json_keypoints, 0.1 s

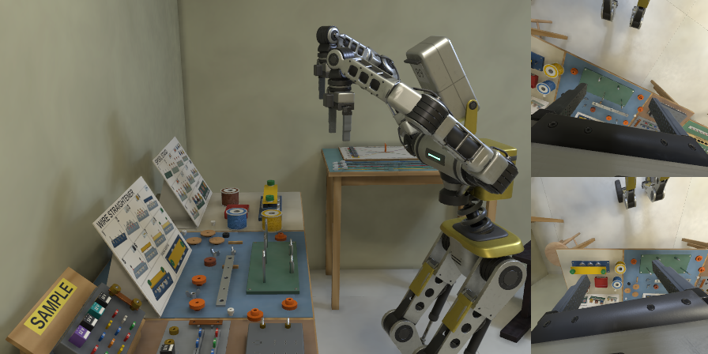R 377 -273 478, 0 0 -100, 0 100 0, 110. L 444 47 423, 0 0 -100, 0 100 0, 110. Base. Camera 948 1487 733, -19 -94 -28, -98 20 -2
{"right": {"points": [376.3, -272.8, 598.3, 376.5, -337.8, 478.3, 376.6, -207.8, 478.3]}, "left": {"points": [443.5, 47.4, 543.1, 443.7, 112.4, 423.1, 443.7, -17.6, 423.2]}, "base": [0.0, 0.0, 0.000]}

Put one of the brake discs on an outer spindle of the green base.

{"right": {"points": [377.5, -272.8, 598.0, 377.5, -337.8, 478.0, 377.5, -207.8, 478.0]}, "left": {"points": [444.5, 47.4, 542.8, 444.5, 112.4, 422.8, 444.5, -17.6, 422.8]}, "base": [58.4, -0.2, -0.015]}
